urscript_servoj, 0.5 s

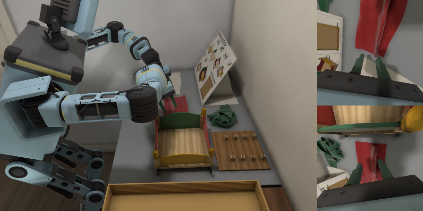R joints 124 20 -100 102 -110 82 -5, 542 -57 851, 34 -6 -94, -94 -1 -34, 45. L joints 123 38 -103 105 67 -65 -29, 584 154 831, 40 -9 -91, -89 19 -41, 34. Torso joints 353. Base. Camera 351 -964 1527, 12 81 -58, 98 -20 -7
servoj([2.1615, 0.3536, -1.7450, 1.7778, -1.9113, 1.4253, -0.0946]) # right
rq_move(151) # right
servoj([2.1434, 0.6676, -1.8045, 1.8263, 1.1687, -1.1279, -0.5045]) # left
rq_move(177) # left
set_torso([0.353])
set_base([0.000, 0.000, 0.0000])

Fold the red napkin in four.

servoj([2.2025, 0.2604, -1.7104, 1.5820, -1.7012, 1.4332, -0.5830]) # right
rq_move(139) # right
servoj([2.1927, 0.6934, -1.7764, 1.8132, 1.3333, -1.2145, -0.6068]) # left
rq_move(142) # left
